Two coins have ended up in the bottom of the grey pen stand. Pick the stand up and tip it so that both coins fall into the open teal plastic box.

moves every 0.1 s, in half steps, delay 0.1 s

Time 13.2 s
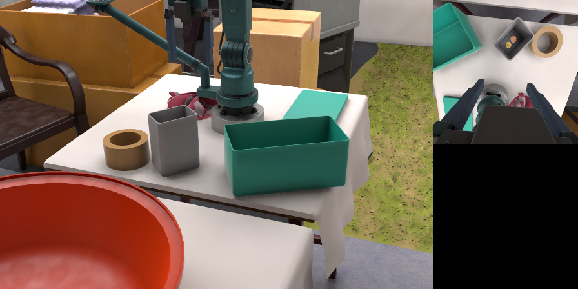C527 R486599553500600500408500538080

hold
R498506494498506502500
R494514486494514506500
R490522476490522510500
R488530470488528512500
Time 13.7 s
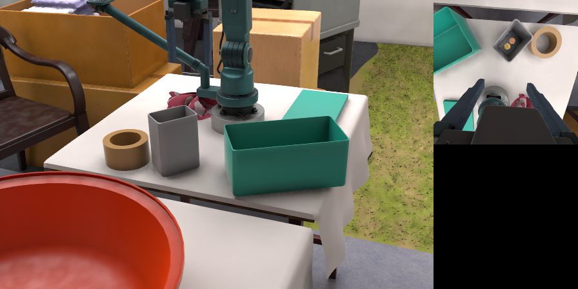C527 R486601552498600498409499542080

R486534466486532514500
R484536466484534514500
R482536466484536514500
R482536466484536514500
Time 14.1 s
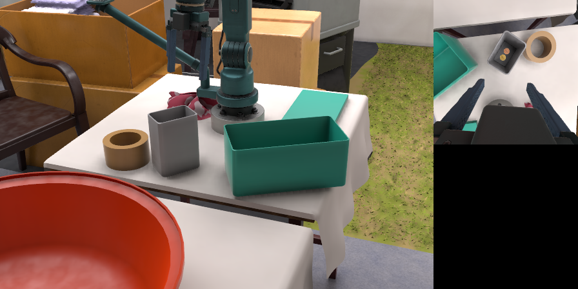C527 R483607546489599491419496559080

R482536466484536514500
R482536468484534514500
R480536470484534514500
R478536470484536514500
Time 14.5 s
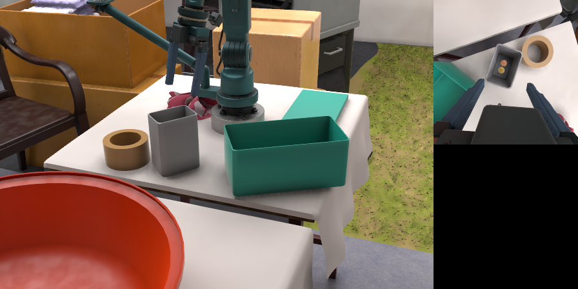C527 R480613540478597486434496575080

R480532472484532512500
R484528476486528510500
R490520484490518506500
R494510492494510504500
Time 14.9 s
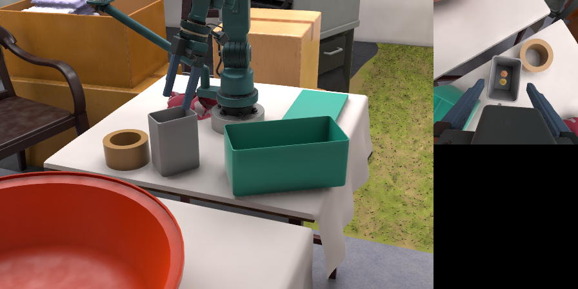C527 R477618536469593483449499586080

hold
hold
hold
R496528498
R490556494
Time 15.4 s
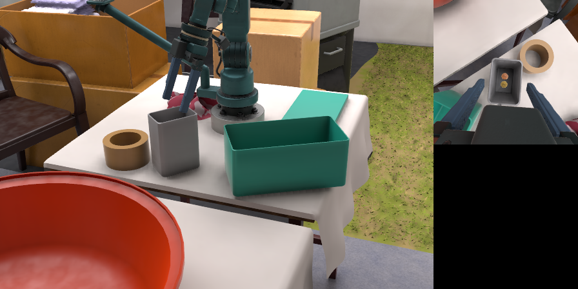C527 R476619535467593482452500588080

R484582492500502500500
R484588492
R486582492
R490568494
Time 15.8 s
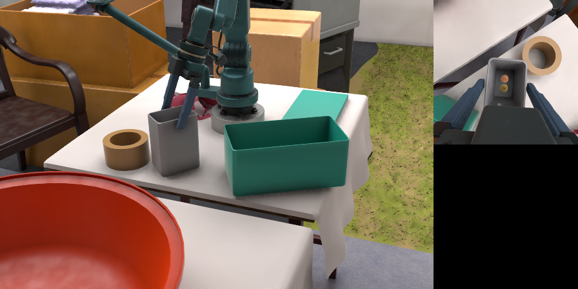C527 R474631534467593482452500588080

R494548496
R496530498
R498516498
hold
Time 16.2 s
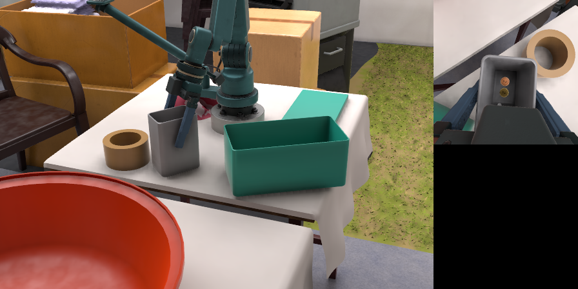C527 R472640533467593482452500588080

hold
R500500500500500500460
R500500500500500500460
R500500500500500500460
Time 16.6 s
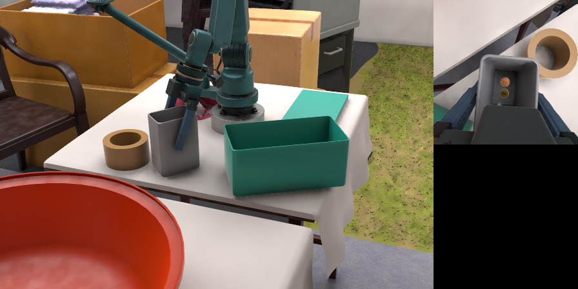C527 R472641533467593482452500588078

R500500500500500500490
R500496500500500500490
R498478500500500500490
R498454500
R498428500
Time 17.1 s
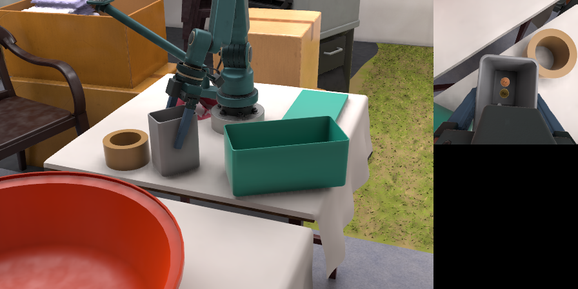C527 R472640533467593482452500588070

R500410500
R502404500
R502410500
R502438500
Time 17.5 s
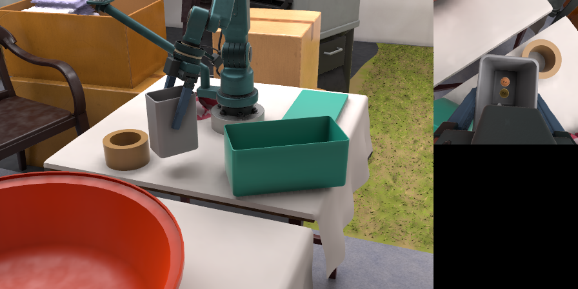C527 R472627533467593482452500588070

hold
R500490500
hold
hold
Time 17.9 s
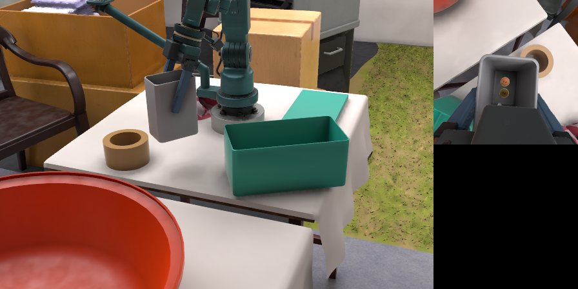C527 R472619533467593482452500588070

hold
R526486506500498488500
R554474512498498476500
R582460514498498464500
R598456512498496458500
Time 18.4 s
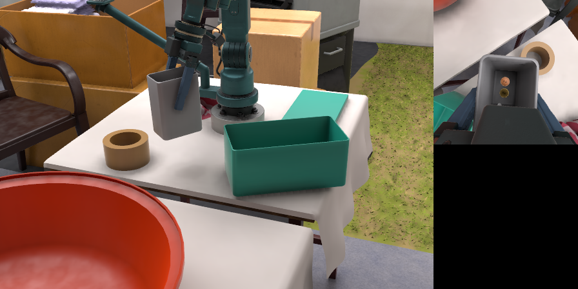C527 R476617534472594482452503588070

R604458508498496454500
R606462504496494452500
R606468502498494450500
R608474498500492450500
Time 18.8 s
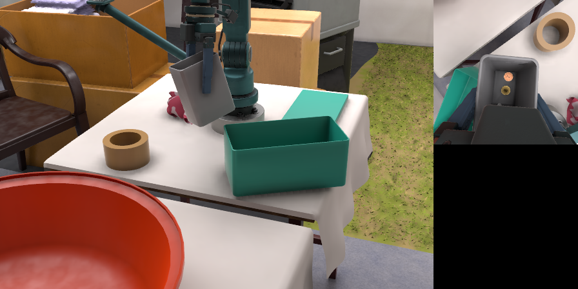C527 R492610536497598480453516587070

R608484498502492450500
R608490496504492452500
R606494496506492452500
R604496496508492452500
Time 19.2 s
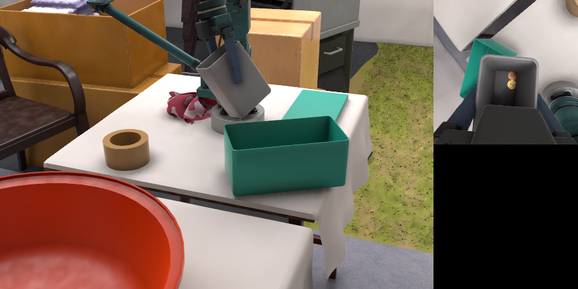C527 R511607535525595481455529585070

R602498496508492452500
R602500494508492452500
R600502492510492452500
R596504490510492452500
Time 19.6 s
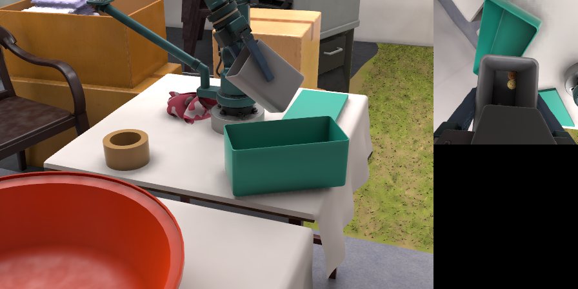C527 R528606534551585487461537584070

R592508486512494452500
R586514484512494454500
R574516484510496458500
R558518486508500464500
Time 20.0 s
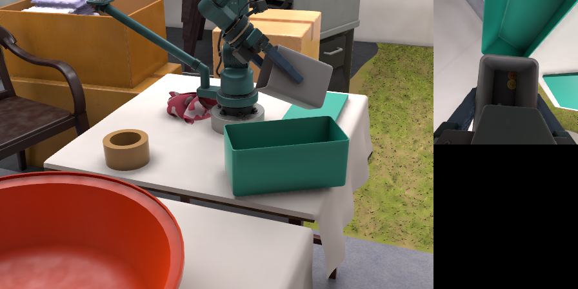C527 R544607532573568495468542585070

R536512490506502476500
hold
hold
hold
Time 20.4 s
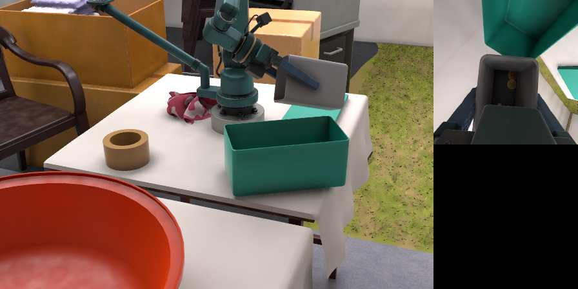C527 R552610531583555497474543587070

hold
R510504494504500484500
R518506488506502470500
R518506484508504460500
R510500482508508458500
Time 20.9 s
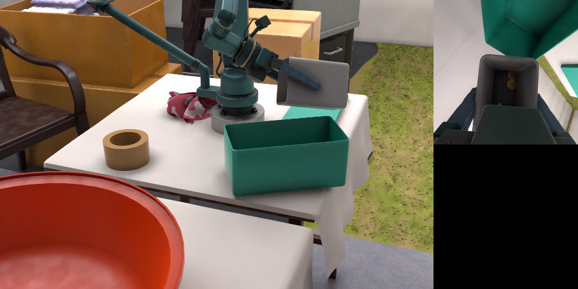C527 R554610530587549498478543587070

R500496482508510456500
R494494482506512456500
R488492484506512458500
R484490486504512458500
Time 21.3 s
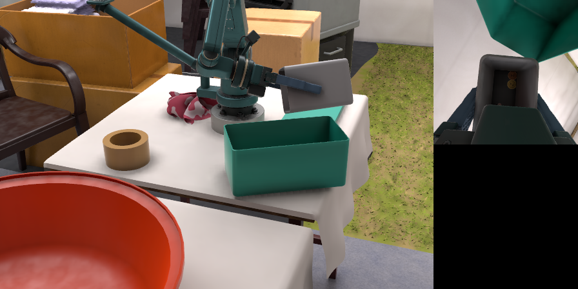C527 R555610527597525495494543590070

R480488488504514458500
R478488488504514458500
R476486490504514458500
R476484492502514458500
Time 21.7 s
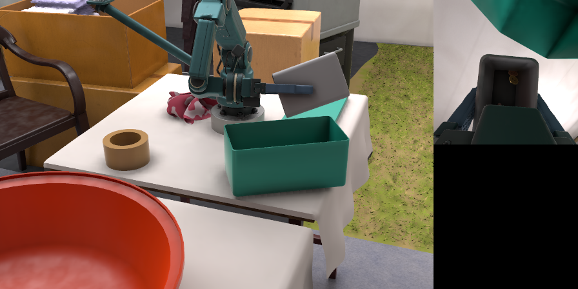C527 R551608524599500487511540591070

R472480494502516458500
R472480494502516460500
R480486496502512472500
hold
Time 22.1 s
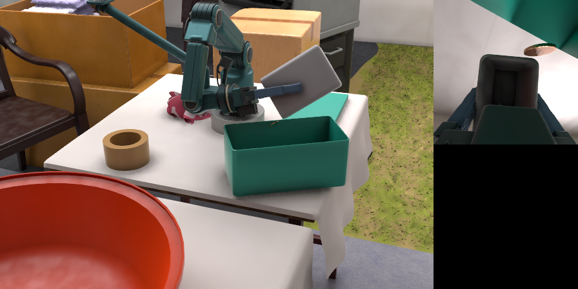C527 R547605523595476478529534590070

hold
hold
hold
hold
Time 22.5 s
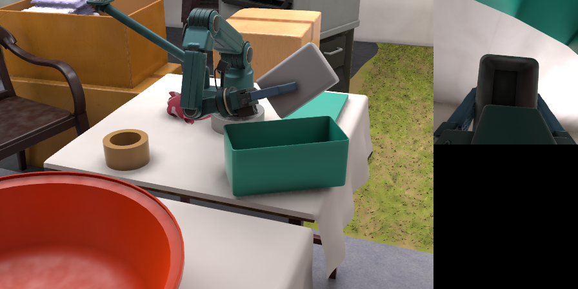C527 R546605523592470476533531589070

R512506504500492514500
R522514506498486530500
R528520508496482542500
R528520508496484544500
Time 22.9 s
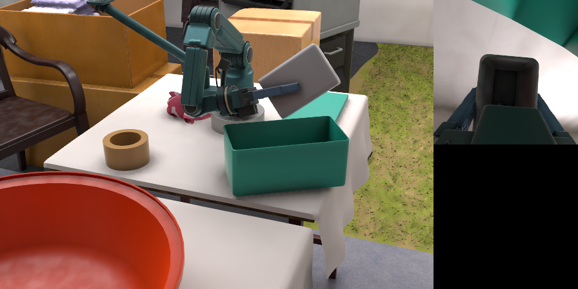C527 R547606523595477479528534590070

R526518510496484544500
R524514512496484544500
R520512516494484544500
R518510518494486544500
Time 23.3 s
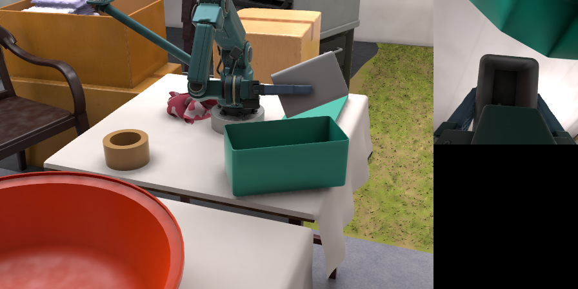C527 R552609525599503490508541591070

R512508520494486546500
R508506520494488546500
R500502520492488546500
R492498520492490544500
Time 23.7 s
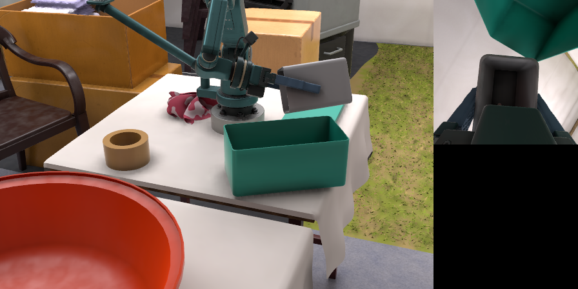C527 R554611528595530497489543589070

R474492520490492546500
R456484518488496546500
R436482518488500546500
R424482516488502546500
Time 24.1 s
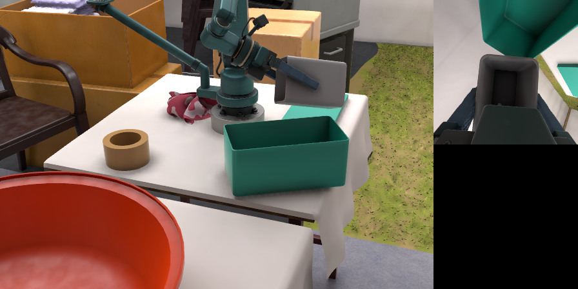C527 R551610532584555499472543586070

R412488514488504546500
R406492510488506546500
R402496508490508546500
R400496506490510546500
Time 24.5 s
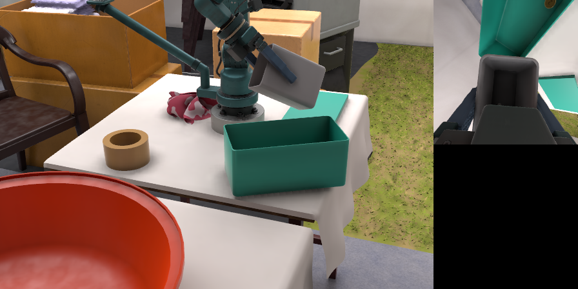C527 R537607534565575493463541583070

R398498504490510546500
R398498502490510546500
R398500502492510546500
R396502502492510548500
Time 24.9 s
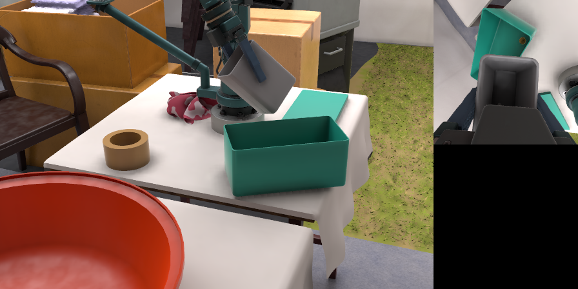C527 R519607535542589484457535583070

R396506502494508548500
R396514502496508548500
R398524502500508548500
R400536500500508548500
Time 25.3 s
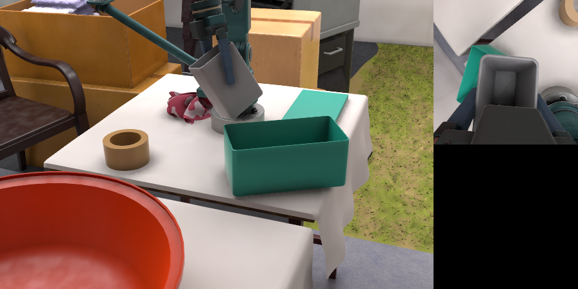C527 R502607535515597479453526585070

R400550494502506548500
R400562490502504548500
R404582488504504546500
R414596488504504540500
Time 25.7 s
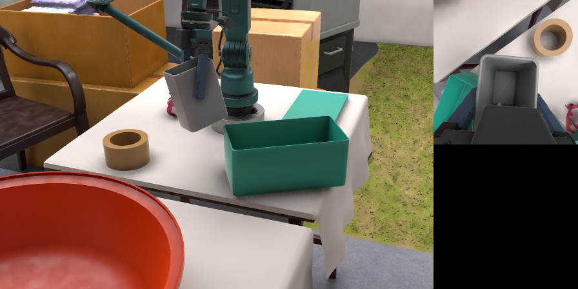C527 R484615535486597479452512587070

R440604490504502528500
R468600494
R490584500
R500566502
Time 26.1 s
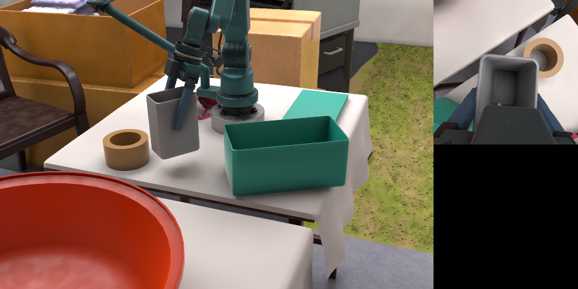C527 R472631533467593482452501588070

R502544502
R504528502
R502514502
hold
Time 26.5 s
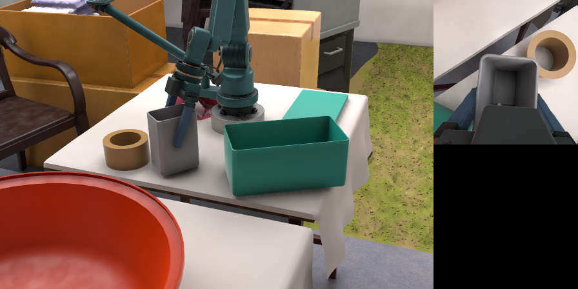C527 R472640533467593482452501588070

hold
hold
R500502500500500500510
hold
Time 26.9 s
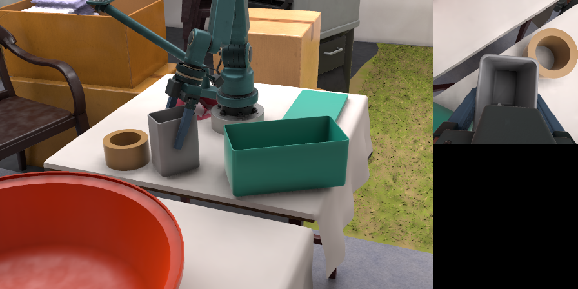C527 R472641533467593482452501588070

hold
hold
R502486502
R506460504
R512426506500500502500
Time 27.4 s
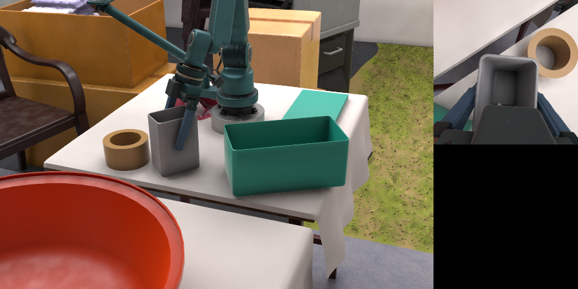C527 R472641533467593482452501588080

R518396508
R522376512
R524366514
R524374514
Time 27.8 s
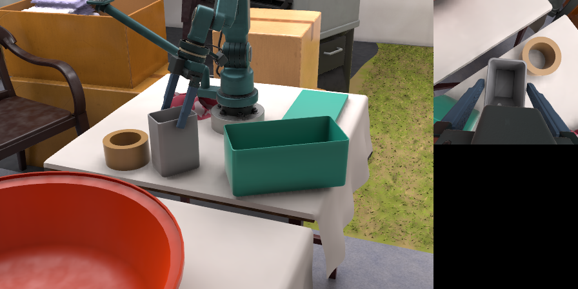C527 R475625534466592482452500588080

R520392512
R514424508
R506458504
R502484502
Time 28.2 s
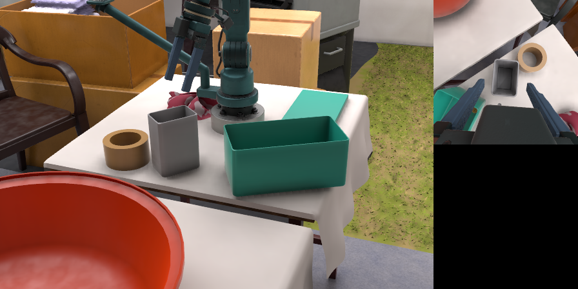C527 R478606536467593481452500588080

hold
hold
hold
hold
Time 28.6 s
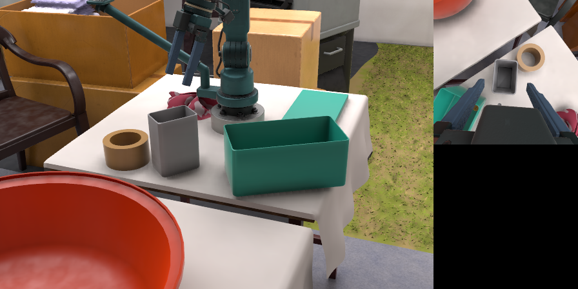C527 R479604537467593482452500588080

hold
hold
hold
hold
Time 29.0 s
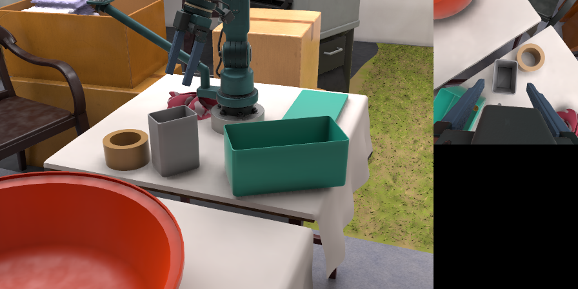C527 R479604537467593482452500588080

hold
hold
hold
hold
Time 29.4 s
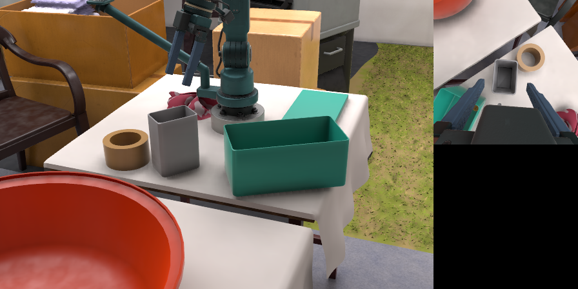C527 R479604537467593482452500588080

done
